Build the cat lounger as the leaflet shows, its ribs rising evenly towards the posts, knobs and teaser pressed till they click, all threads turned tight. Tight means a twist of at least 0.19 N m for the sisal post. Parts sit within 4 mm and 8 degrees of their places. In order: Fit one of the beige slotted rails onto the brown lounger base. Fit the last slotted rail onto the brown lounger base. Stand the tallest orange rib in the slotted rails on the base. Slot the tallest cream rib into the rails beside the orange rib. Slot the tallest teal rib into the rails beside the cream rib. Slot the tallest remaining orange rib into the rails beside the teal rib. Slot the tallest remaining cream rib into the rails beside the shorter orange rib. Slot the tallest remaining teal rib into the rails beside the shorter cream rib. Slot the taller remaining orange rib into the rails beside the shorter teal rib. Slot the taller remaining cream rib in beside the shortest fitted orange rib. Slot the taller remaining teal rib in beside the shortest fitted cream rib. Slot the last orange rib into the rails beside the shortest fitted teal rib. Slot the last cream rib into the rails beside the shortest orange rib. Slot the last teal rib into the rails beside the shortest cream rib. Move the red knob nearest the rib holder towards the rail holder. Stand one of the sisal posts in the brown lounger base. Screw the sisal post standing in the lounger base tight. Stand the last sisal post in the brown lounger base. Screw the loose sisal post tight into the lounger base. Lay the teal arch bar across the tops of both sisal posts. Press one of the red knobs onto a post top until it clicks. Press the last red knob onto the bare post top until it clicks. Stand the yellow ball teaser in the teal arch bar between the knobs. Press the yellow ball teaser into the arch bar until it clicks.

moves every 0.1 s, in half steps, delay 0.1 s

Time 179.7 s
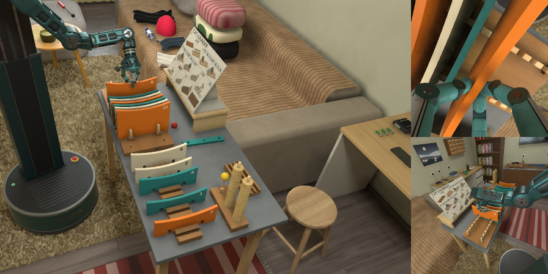C541 R435765642500600500460501592005t500481652i505503651m493504649e369703627

R498518499t501526485i484480484m503490496
R498522499t501526485i484480484m502490496
R498532499t501526485i484480484m502490497
R500536500t501526485i484481484m502490497
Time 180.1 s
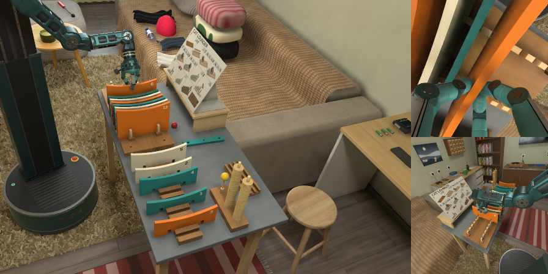C541 R434769642502600500462500592005t500481652i505503651m493504648e369703627

R500534500t501526485i484481484m502490497
R502528501t501526485i484481484m502490497
R502532501t501526485i484481484m502490497
R502534501t501526485i484481484m502490497
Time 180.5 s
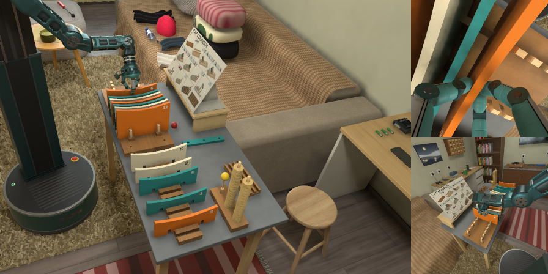C541 R434775642501600500462500592005t500481652i505503651m493504648e370702628

R500532500t501526485i484481484m502490497
R500522500t501526485i484481484m502490497
Rt501526485i484481484m502489497
Rt501526485i484481484m502489497
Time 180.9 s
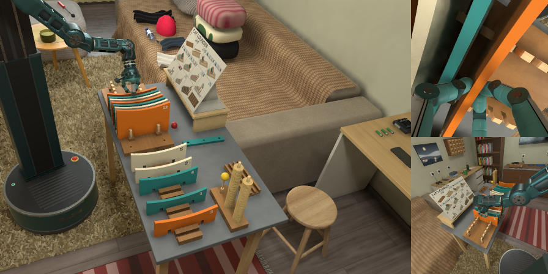C541 R434781642501600500462500592005t500481652i505503651m493504648e372700629

R500502500t501526485i484481484m502489497
Rt501526485i484481484m502489497
R500504500t501518491i488489491m502495498
Rt500504498i497497498m500498499
Rt500499500i501500500m499500500
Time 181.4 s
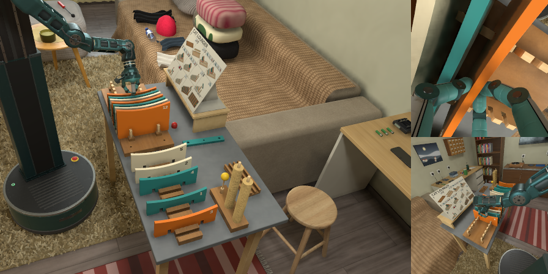C541 R434781642502600500462500592006t500481652i506503652m493504648e372700629

Rt500499500i501501500m499501500
Rt500499499i501501499m498501500
Rt500498499i502501499m498501500
Rt500498499i502501499m497502500
